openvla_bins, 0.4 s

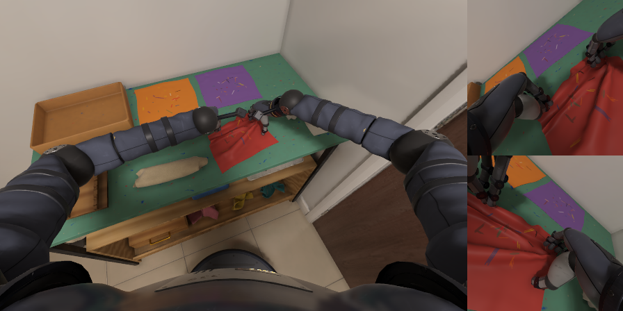R 93 -120 792, -7 54 84, -48 -75 45, 70, tips 15 4 124, 21 90 126, 5 89 125, -12 90 121, -27 88 109. L -61 -99 749, 11 44 89, 19 87 -46, 0, tips 12 -45 123, 22 -47 125, 4 -56 124, -12 -47 122, -28 -49 110. Base. Head 0 58. Camera 1404, 0 -53 -85

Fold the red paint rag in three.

130 121 119 128 128 128 182 128 128 128 128 128 128 127 130 128 128 128 128 128 128 128 128 128 128 128 128 128 0 128 128 128 128 128 128 128 128 128 128 128 128 128 128 128 128 128 128 128 128
